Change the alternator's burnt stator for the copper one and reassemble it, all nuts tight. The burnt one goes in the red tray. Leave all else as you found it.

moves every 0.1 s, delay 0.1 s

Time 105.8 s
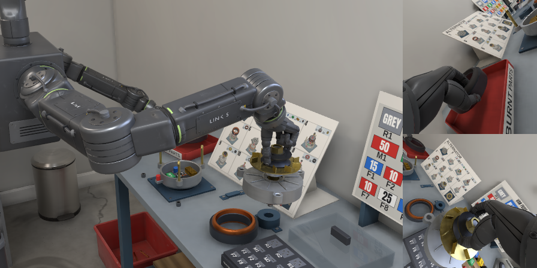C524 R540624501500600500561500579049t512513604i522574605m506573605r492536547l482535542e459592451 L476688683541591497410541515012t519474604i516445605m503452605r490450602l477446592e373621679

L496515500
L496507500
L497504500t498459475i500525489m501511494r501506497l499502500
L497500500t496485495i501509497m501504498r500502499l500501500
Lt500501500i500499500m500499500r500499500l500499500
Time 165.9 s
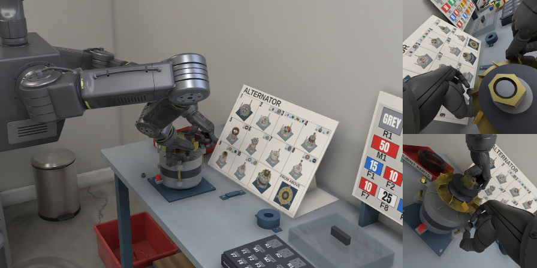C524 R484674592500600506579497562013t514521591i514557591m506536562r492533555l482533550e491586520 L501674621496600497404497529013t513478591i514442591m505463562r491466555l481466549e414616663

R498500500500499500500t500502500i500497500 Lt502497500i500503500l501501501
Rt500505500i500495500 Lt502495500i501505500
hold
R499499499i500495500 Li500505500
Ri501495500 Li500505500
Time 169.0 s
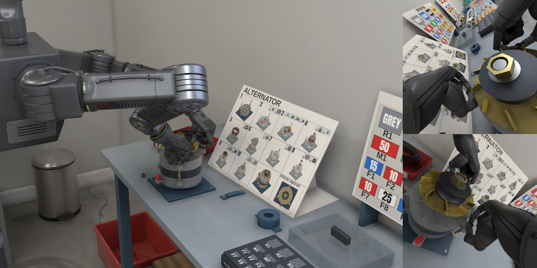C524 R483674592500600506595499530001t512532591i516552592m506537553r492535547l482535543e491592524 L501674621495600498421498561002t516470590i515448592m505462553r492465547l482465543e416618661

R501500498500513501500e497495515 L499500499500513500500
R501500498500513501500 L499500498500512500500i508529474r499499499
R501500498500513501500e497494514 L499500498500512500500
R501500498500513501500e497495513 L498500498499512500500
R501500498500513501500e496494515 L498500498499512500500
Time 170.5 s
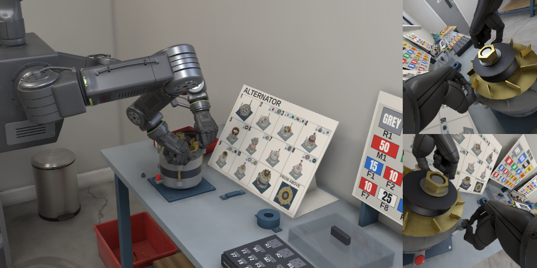C524 R483674590500600506598501479000t513534590i515548590m506537553r491536547l481535542e487585540 L500673619495600497461501592000t519460587i516456589m506463555r491465549l482466544e424620651

Rt501499499i500500499 L501503505t495512503i499494501m500500502r500500502l500500502
Rt501498499i500502499 Lt495517504i499492501
Rt502498499i499502499 Lt495518505i499493500m500500502
Rt503498499i500502499 L501503505t494520506r500500501
Rt502494500i499505500m500500501r500499501l500500501 Lt492521505
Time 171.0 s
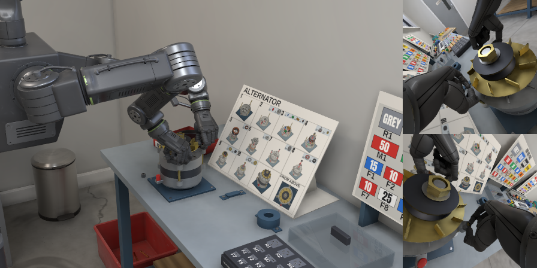C524 R483674591500600505597501478001t512530591i515550591m506537553r491536547l481535542e487585541 L501673619495600497463501593000t520466586i514445592m506463561r492466555l482467550e424619651

Rt502491500i499509500m500499505r500500503l500499503 Lt495510501
Rt503491500i499509501m500500505r500499505l501498505 Lt500499499
Rt501495500i499503501m500500505r500499503l501499503 Lt501495499
Rt500500501i500499501m500500505r501498503
R497499498t499502500r500499503l500500501 L497498498
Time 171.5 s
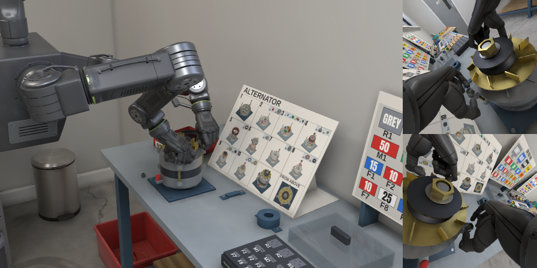C524 R484674592500600505597501478017t515519590i514560591m506537558r491535551l482533547e487585541 L501674621495600497462501593015t514481591i514443591m506463562r492466555l482467550e424620651

Rr500499503 L498498498
Ri500499500l500500501
Rl500500501
Rr500500501l500500501
Rl501500501
R499499499l501500501
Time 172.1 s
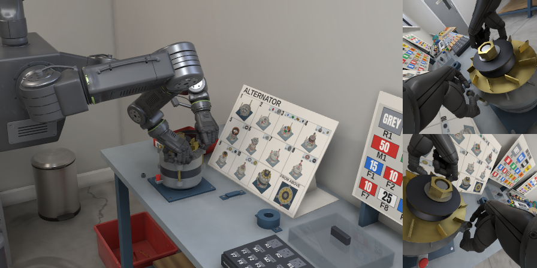C524 R483674591500600505597501478013t514521590i514557592m506537562r492533555l482533549e487585541 L501674620495600497462501593013t514479590i514443591m506463562r492466555l482467550e424619651

R499497499 L498497500
R500489498500499500500l500500501e497484501 L498489500
R501481496500496500500e495472499 L497479500t500501500i500498500
R504476491500490500500e494463493 L494467501500496500500
R507475485499483499500e497464480 L489462502500492500500
R509476481499479499500e500469469 L483470505501485500500e478485530
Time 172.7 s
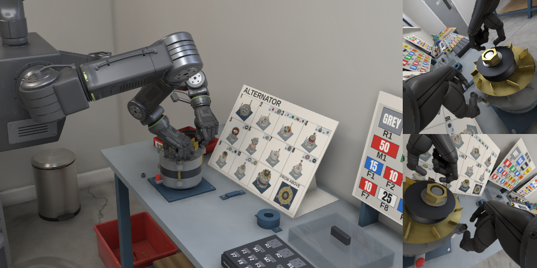C524 R484669590500600505598501482013t514521590i514557592m506537562r492533556l482533550e486577540 L500668620495600497462501592015t514480590i514442591m506463562r492466555l482467550e423617653

R510477479498477499500e501474462 L477484507501481500500e471490532
R510478478498476499500e501477458 L473495508501478500500
R510479478498476499500e503485450 L471501508500477500500
R510479479499475500500e504496441 L471502508500476500500
R510479479499476500500e504506434 L471502509500476500500
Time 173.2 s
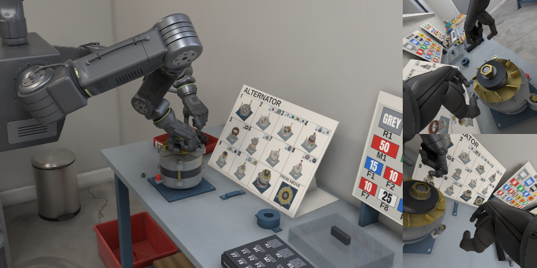C524 R488660582500600503599500514013t514521590i514557592m506537562r492533556l482533550e486566525 L492661623496600498439499579015t514480590i514441591m506463562r492466555l482467550e411613667

R510478479499476499500e501512431 L472502508500476500500
R510479478499476499500e497515432 L472502508500476500500
R510479479499476499500e492514436 L472502508500476500500
R510481480499478499500e489513444 L472501509500476500500
R508484484499482499500e489511457 L472502509500476500500
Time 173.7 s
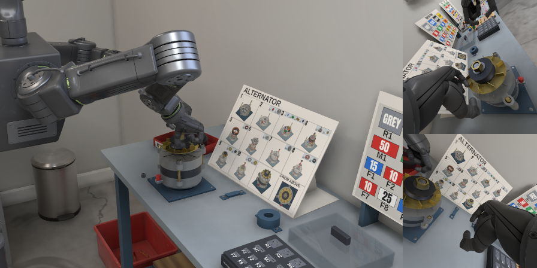C524 R492651574499600501588500547013t514521590i514557592m506537562r492533556l482533550e486569497 L481662627498600498416499554015t514480590i514441591m506463562r492466555l482467550e397611676

R505488489499487499500e492509470 L472502509500476500500
R502493494500492500500 L472502509500476500500
L472502509501476501500
R499499499500499500500 L474502507501476501500
L476502505501476500500
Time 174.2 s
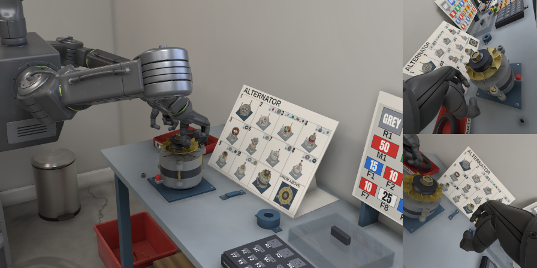C524 R495647569500600501578500562013t514521590i514557592m506537562r492533556l482533550e482573484 L469663631499600498402499522015t514480590i514441591m506463562r492466555l482467550e385611680

L479502502501476500500
L481502498501476500500
L484502495501476500500
L487502493501476500500e509508496
L488503492501476500500e514504496
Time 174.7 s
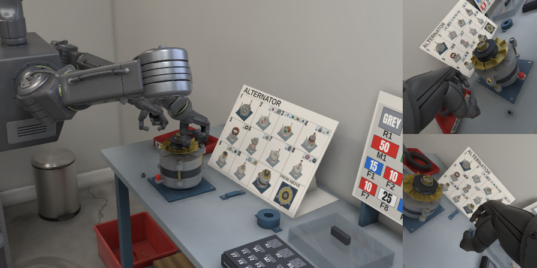C524 R495646569500600500578500562013t514521590i514557592m506537562r492533556l482533550e482573484 L461664632499600498401499487015t514480590i514441591m506463562r492466555l482467550e381614680

L489502491500476500500e521494496
L489502489500476500500e532471498
L488504489500477500500e546444494
L488508491501476500500e556430487
Re500499501 L487517495502476501500e557436478
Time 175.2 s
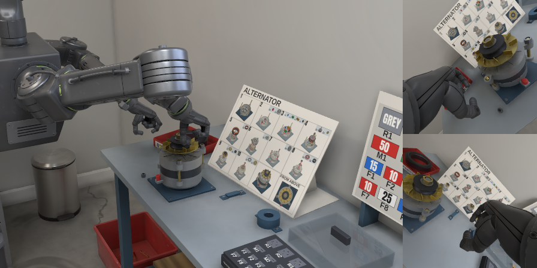C524 R495646569500600500578500562013t514521590i514557592m506537562r492533556l482533550e482573484 L456666628500600498411499455015t514480590i514441591m506463562r492466555l482467550e391608679

L489533498502479501500e552466473
L491548498501483501500e543495473
L494557499501489500500e531521478
L496558499e520534483
L497548499e510532490
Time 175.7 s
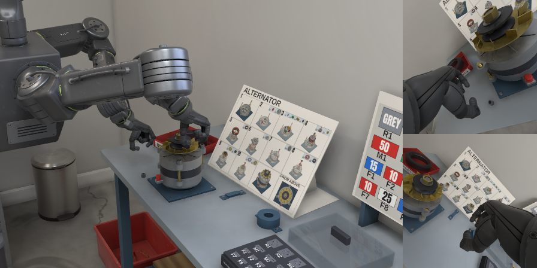C524 R495647569500600500578500562013t514521590i514557592m506537562r492533556l482533550e482572484 L453680626500600500427500432015t514480590i514441591m506463562r492466555l482467550e411596670

L498535499e506523493
L498519500
L499509500
L499502500
hold
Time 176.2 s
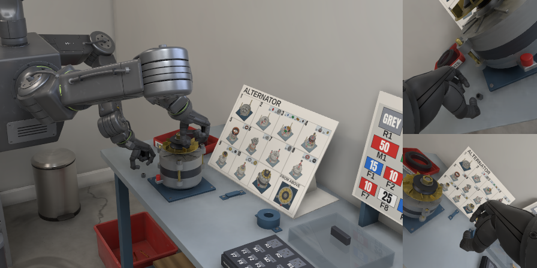C524 R495647569500600500578500562013t514521590i514557592m506537562r492533556l482533550e482573484 L452694626500600500428500431015t514480590i514441591m506463562r492466555l482467550e414605666

hold
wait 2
R500500501 L499500501
R500500502 L500501502
R500501502
L500501502
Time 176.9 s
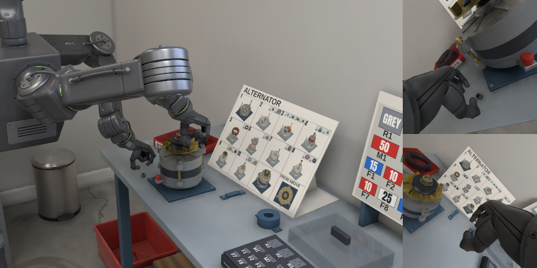C524 R495647569500600500578500562013t514521590i514557592m506537562r492533556l482533550e482573485 L453694626500600500428500431015t514480590i514441591m506463562r492466555l482467550e414605666

hold
R499499500
L499499500
hold
L499502499
L498510498
L497517497500501500500
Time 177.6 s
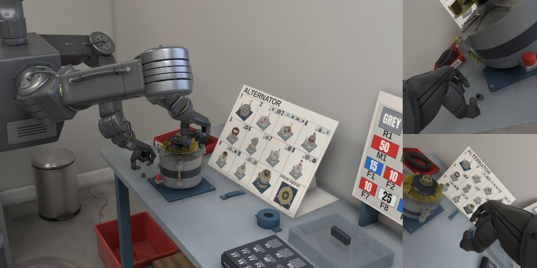C524 R495647569500600500578500562013t514521590i514557592m506537562r492533556l482533550e483573485 L453695627500600500428500431015t514480590i514441591m506463562r492466555l482467550e413606666

L497521497
L498518498
L499512499
L499505499
hold
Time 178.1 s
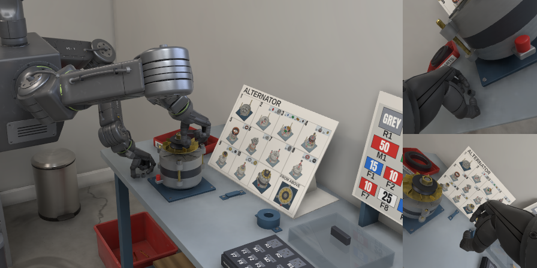C524 R495647569500600500578500562013t514521590i514557592m506537562r492533556l482533550e483573485 L452702626500600500427500432015t514480590i514441591m506463562r492466555l482467550e414611665

Lt501496500i500504500
Lt501495500
Li501505500
Li500505500
Li500505500
